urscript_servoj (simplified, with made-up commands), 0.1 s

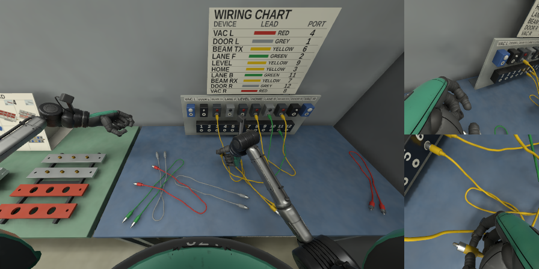R joints 9 12 -22 111 13 -95 123, 449 -81 87, 30 68 -67, 12 -72 -68, 1, tips 19 35 106, 20 57 108, 7 45 63, -11 43 56, -22 41 51. L joints 25 64 -24 86 117 -61 -2, 481 290 217, -22 -73 -65, -97 24 5, 11, tips 17 -28 106, 17 -66 108, 6 -43 74, -10 -40 66, -22 -39 60. Torso joints 385. Base. Head 0 45. Camera 87 0 595, 70 0 -72, 0 -100 0
right: servoj([0.1641, 0.2112, -0.3874, 1.9352, 0.2262, -1.6510, 2.1415])
right: rq_move(253)
right: set_thumb([0.019, 0.035, 0.106])
right: set_index([0.020, 0.057, 0.108])
right: set_middle([0.007, 0.045, 0.063])
right: set_ring([-0.011, 0.043, 0.056])
right: set_little([-0.022, 0.041, 0.051])
left: servoj([0.4357, 1.1255, -0.4240, 1.5089, 2.0499, -1.0565, -0.0382])
left: rq_move(226)
left: set_thumb([0.017, -0.028, 0.106])
left: set_index([0.017, -0.066, 0.108])
left: set_middle([0.006, -0.043, 0.074])
left: set_ring([-0.010, -0.040, 0.066])
left: set_little([-0.022, -0.039, 0.060])
set_torso([0.385])
set_base([0.000, 0.000, 0.0000])
set_head([-0.0017, 0.7841])

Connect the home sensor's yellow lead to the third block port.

right: servoj([0.3272, 0.2127, -0.4761, 1.7551, 0.2275, -1.6073, 2.3566])
right: rq_move(255)
right: set_thumb([0.020, 0.053, 0.096])
right: set_index([0.022, 0.041, 0.097])
right: set_middle([0.007, 0.044, 0.063])
right: set_ring([-0.010, 0.043, 0.056])
right: set_little([-0.021, 0.041, 0.051])
left: servoj([0.4352, 1.1264, -0.4230, 1.5088, 2.0514, -1.0570, -0.0390])
left: rq_move(225)
set_head([-0.0015, 0.7822])
